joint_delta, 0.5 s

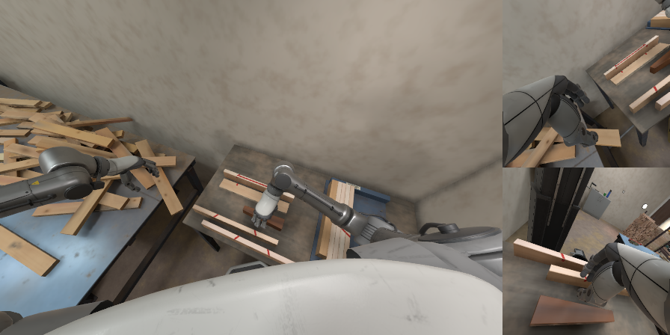R joints 11 30 -38 120 72 -98 -67, 337 -116 104, -10 -1 -100, -62 78 5, 23, tips 15 31 134, 25 70 136, 6 70 135, -11 70 131. L joints 38 84 -64 125 65 -32 19, 522 323 251, -7 -5 -100, -76 65 2, 62, tips 12 -12 134, 25 -90 136, 7 -90 136, -11 -90 131. Torso joints 924. Base. Head -10 54. Camera 126 -12 804, 57 -10 -81, -18 -98 0

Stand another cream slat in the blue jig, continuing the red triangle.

R594436278485450517510501t500500500i500500500m500500500r500500500 L500500501502498499503501t500500500i500500500m500500500r500499500 B500500500
